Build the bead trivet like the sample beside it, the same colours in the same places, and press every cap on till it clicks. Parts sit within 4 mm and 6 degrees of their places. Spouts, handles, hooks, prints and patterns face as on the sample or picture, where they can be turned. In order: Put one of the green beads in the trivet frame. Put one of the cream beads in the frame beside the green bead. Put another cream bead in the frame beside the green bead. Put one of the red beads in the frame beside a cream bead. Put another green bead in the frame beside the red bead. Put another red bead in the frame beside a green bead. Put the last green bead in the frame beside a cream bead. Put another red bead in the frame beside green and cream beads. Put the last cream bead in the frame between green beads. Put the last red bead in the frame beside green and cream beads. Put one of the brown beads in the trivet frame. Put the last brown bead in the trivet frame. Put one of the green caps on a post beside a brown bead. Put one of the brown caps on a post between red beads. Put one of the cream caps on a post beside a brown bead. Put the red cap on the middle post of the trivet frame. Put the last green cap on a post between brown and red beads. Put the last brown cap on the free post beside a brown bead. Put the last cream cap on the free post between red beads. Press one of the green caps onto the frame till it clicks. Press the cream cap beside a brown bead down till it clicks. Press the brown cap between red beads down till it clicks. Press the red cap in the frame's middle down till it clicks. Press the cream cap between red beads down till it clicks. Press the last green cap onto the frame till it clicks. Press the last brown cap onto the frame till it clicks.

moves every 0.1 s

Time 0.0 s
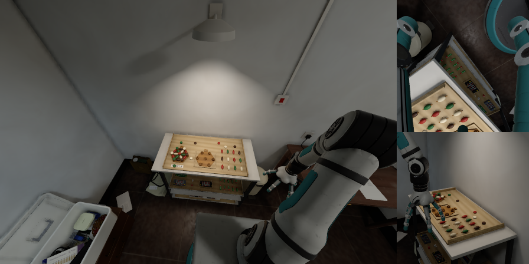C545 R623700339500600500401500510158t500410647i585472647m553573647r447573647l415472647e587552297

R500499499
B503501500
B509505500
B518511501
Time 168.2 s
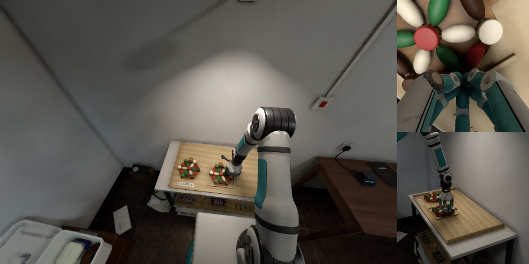C545 R560723367500600501599500489009t500488647i510496646m507510646r492510647l488496647e556567327

Ri500501500
Rm499498500r503497499l503501500
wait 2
Rr503497499
Rl503502499
Ri499502500
Rr504497499l504502499
Rm498498500
R499517499
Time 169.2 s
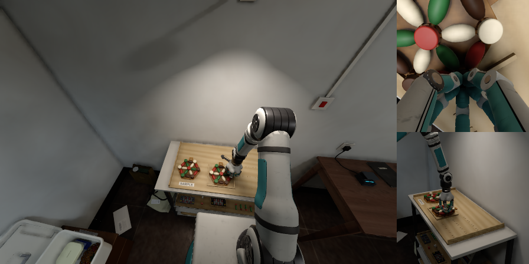C545 R560723367500600500599500489008t500487647i511496647m507509647r493509647l489496647e556567327

R499509499i499503500
R499499500l504503499
R493495500r504497498
R485494501i499500499m498499499r503497498l502501499
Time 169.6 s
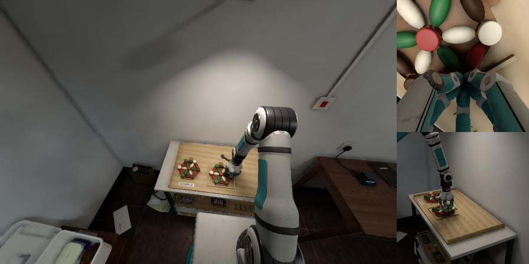C545 R558721365500600500599500489008t500488647i511497647m507510648r494510648l490497647e555565324

R473495501m499499499r500499499l500500499
R464498503
R466500504
R475502503
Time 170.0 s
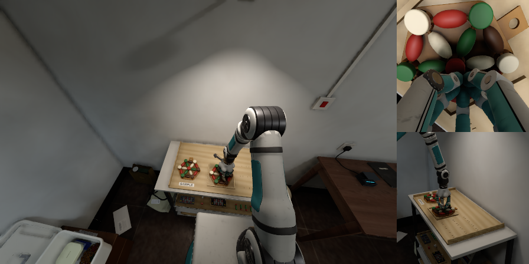C545 R545721367500600500599500489008t500488647i511496647m507510648r493510647l489496647e547565325

R487505500
R497508499
R501509499
R501512499
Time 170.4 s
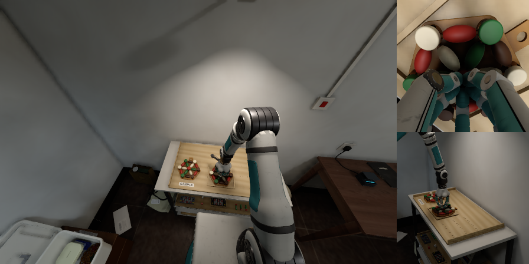C545 R542723368500600500599500489007t500488647i511496647m507509647r493509647l489496647e545567326

R501515499
R501517499
Ri500502500r502500500
hold
R500518499l503502499
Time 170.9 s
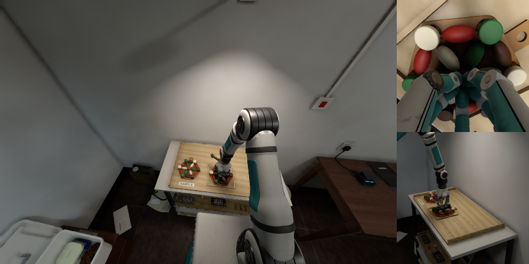C545 R542723369500600501599500490007t500487647i511495646m506509646r492509646l488495647e544567328

Rm500501500r503500500
Ri500503500l503503499
hold
R501517499i499503501l504503500
Rm499500501
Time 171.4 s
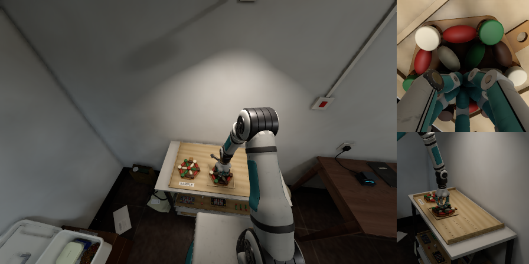C545 R541723369500600500599500490008t500488647i511496646m507509646r493509646l488496647e544567328

hold
Rr503499500
Rm499499500l504502498
R502511499r504499500
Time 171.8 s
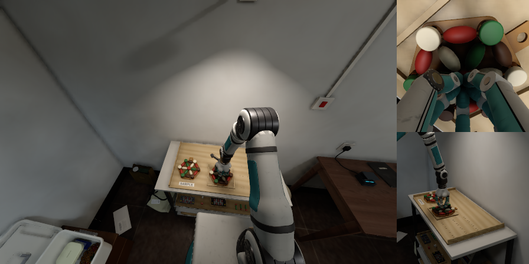C545 R541722369500600500599500489008t500488647i510497647m507510647r493510647l489497648e545567328

R501501499
R496496499m499499500r504499500l504502498
R488494501m499499499r503498499l501500499
R477494502i499500499r500498499
